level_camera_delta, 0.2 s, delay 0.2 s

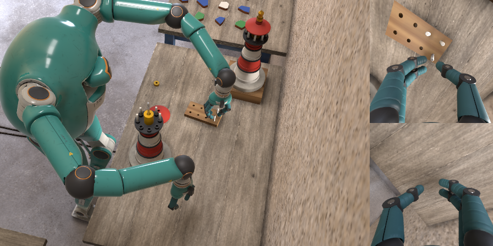R 45 1371 641, 0 100 0, 57 0 82, 30, tips 0 -24 145, 12 23 146, -12 23 147. L 191 1430 1062, -6 100 3, 99 6 11, 18, tips 0 18 146, 12 -17 147, -12 -17 146. Base. Camera 1504, 4 82 58, 100 -4 0

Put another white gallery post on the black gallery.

R500500500500500500499t500500500i500500500m500500500 L500514500500500500496t500497499i500502499m500501500
